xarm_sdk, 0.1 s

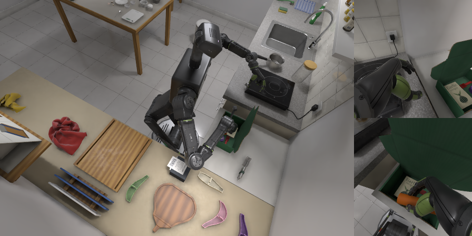R 348 -68 149, -33 49 -81, 94 6 -34, 24, tips 14 23 124, 24 60 125, 6 64 126, -10 43 56, -22 42 51. L 456 236 252, 3 -58 -81, -97 16 -15, 59, tips 15 -10 125, 24 -84 126, 7 -84 125, -10 -40 66, -22 -39 59. Base. Camera 141 -795 1240, -10 50 -86, 93 35 9
right.set_servo_cartesian([347.6, -67.7, 148.9, -157.0, -28.5, 82.3])
right.set_gripper_position(208)
right.move_thumb(13.7, 23.3, 124.0)
right.move_index(23.7, 59.7, 125.0)
right.move_middle(6.0, 63.9, 125.6)
right.move_ring(-10.0, 43.3, 55.7)
right.move_little(-21.8, 42.2, 51.1)
left.set_servo_cartesian([456.3, 235.7, 252.1, -169.3, -34.3, -105.6])
left.set_gripper_position(524)
left.move_thumb(15.2, -9.8, 124.7)
left.move_index(23.8, -84.0, 125.6)
left.move_middle(6.6, -83.9, 125.2)
left.move_ring(-9.8, -40.0, 65.7)
left.move_little(-21.6, -39.3, 59.3)
base.move(0.0, 0.0, 0.0)

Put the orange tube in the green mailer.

right.set_servo_cartesian([362.0, -28.0, 135.6, -163.2, -32.6, 78.5])
right.set_gripper_position(73)
right.move_thumb(18.8, 64.1, 108.1)
right.move_index(20.7, 41.7, 118.1)
right.move_middle(5.0, 39.9, 114.6)
right.move_ring(-10.4, 42.8, 55.9)
right.move_little(-21.4, 41.3, 51.3)
left.set_servo_cartesian([456.0, 235.5, 252.2, -169.3, -34.3, -105.6])
left.set_gripper_position(526)
left.move_thumb(15.2, -9.9, 124.7)
left.move_index(23.7, -84.2, 125.7)
left.move_middle(6.5, -84.1, 125.2)
left.move_ring(-9.9, -40.0, 65.8)
left.move_little(-21.5, -39.4, 59.3)
base.move(-0.2, 0.1, 0.0)
